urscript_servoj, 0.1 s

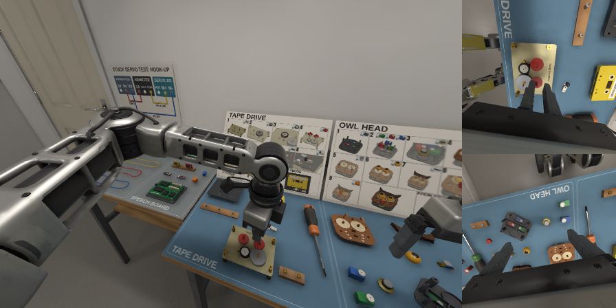R joints 106 66 -98 116 98 -93 50, 384 -281 132, 0 0 -100, 0 100 0, 110. L joints 97 23 -99 108 94 -82 -17, 377 36 75, 0 1 -100, 98 -21 0, 17. Torso joints 356. Base. Camera 126 28 435, 83 27 -49, 31 -95 0
servoj([1.8433, 1.1604, -1.7119, 2.0307, 1.7160, -1.6208, 0.8665]) # right
rq_move(0) # right
servoj([1.6958, 0.3937, -1.7259, 1.8889, 1.6430, -1.4389, -0.2990]) # left
rq_move(216) # left
set_torso([0.356])
set_base([0.000, 0.000, 0.0000])

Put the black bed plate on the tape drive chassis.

servoj([1.7011, 0.4575, -1.7160, 1.8131, 1.6581, -1.4635, -0.4120]) # left
rq_move(156) # left
set_base([0.000, 0.000, -0.0001])
